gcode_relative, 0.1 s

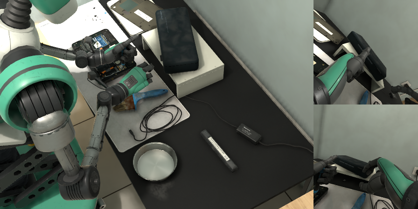R 534 52 146, 57 48 -67, 79 -7 61, 32, tips 15 23 125, 24 70 125, 6 70 125, -10 40 66, -21 39 59. L 568 150 121, 57 -82 -9, -82 -58 4, 0, tips 67 -94 80, 23 -42 59, 5 -41 60, -12 -35 51, -29 -44 57. Camera 126 -988 1412, 24 56 -79, 88 -47 -6

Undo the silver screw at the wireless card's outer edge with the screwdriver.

T1 G91 G1 X0.0 Y0.1 Z0.0 A0.0 B0.0 C0.0 S31.6
T2 G91 G1 X-5.5 Y-2.5 Z0.4 A-0.1 B-0.1 C-4.3 S0.0
